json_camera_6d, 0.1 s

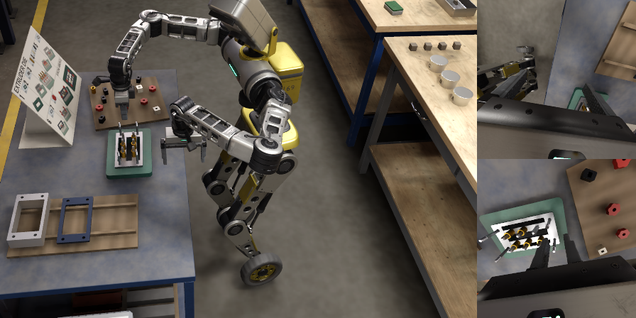R -418 -167 1826, -6 71 70, -16 -70 69, 28. L -175 0 1599, -6 71 71, -99 6 -14, 110. Base. Camera 1320, 6 -71 -71
{"right": {"position": [-0.418, -0.167, 1.826], "rotation": [-0.985, 0.071, -0.157, -0.161, -0.702, 0.694], "gripper": 0.028}, "left": {"position": [-0.175, 0.000, 1.599], "rotation": [0.137, 0.707, -0.694, -0.989, 0.056, -0.139], "gripper": 0.110}, "base": [0.000, 0.000, 0.000]}

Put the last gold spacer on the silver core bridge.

{"right": {"position": [-0.454, -0.204, 1.862], "rotation": [-0.991, 0.046, -0.127, -0.122, -0.710, 0.694], "gripper": 0.028}, "left": {"position": [-0.175, 0.000, 1.599], "rotation": [0.137, 0.707, -0.694, -0.989, 0.056, -0.139], "gripper": 0.110}, "base": [0.000, 0.000, 0.000]}
